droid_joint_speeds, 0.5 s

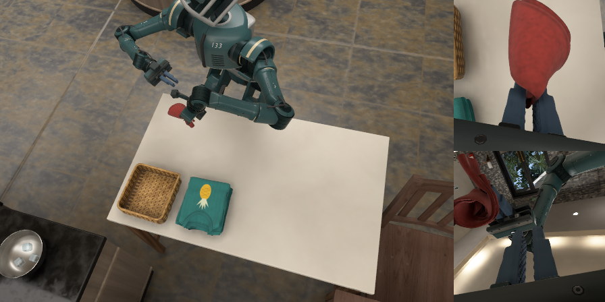R joints 64 47 -60 126 -49 21 141, 357 33 303, 0 100 7, -99 0 11, 10. L joints 102 56 -72 105 -64 92 -28, 426 182 271, 7 -41 -91, -99 -11 -3, 9. Torso joints 308. Base. Camera 827 858 1407, -30 -36 -88, -66 75 -8

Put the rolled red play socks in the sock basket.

[0.00, 0.00, 0.00, 0.00, 0.00, 0.00, 0.00, 0.91, -0.09, -0.16, -0.17, -0.37, -0.31, -0.21, -0.07, 0.94, 0.001, 0.000, 0.000, 0.000]
